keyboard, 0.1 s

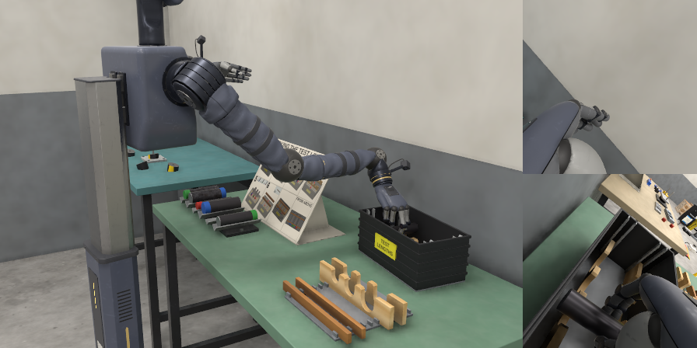R 394 553 1404, 2 100 0, 35 0 -94, 24, tips 15 28 124, 23 67 126, 6 67 125, -10 43 56, -22 42 51. L -62 128 1958, 95 24 -17, -18 1 -98, 96, tips 15 12 123, 21 -106 124, 4 -106 125, -13 -107 122, -28 -104 102. Base. Camera 637, 0 26 97, 100 1 0

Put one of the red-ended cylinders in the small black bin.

R> a1 f10 s1 x15
